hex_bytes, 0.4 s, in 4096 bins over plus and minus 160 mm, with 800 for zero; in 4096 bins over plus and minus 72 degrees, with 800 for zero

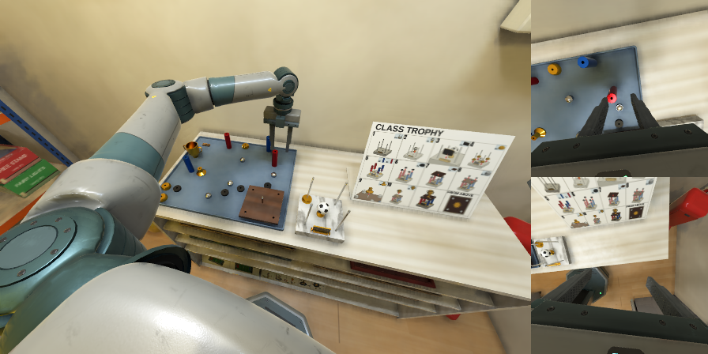R 548 245 166, 0 100 0, 88 0 -47, 128. L 60 481 586, 0 100 -1, 97 0 -24, 52. Head 28 49. Camera 601, 0 75 66, 100 0 0

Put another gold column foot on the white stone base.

8007FB7FE800800800000A373A07FC7FC8047E7971800800
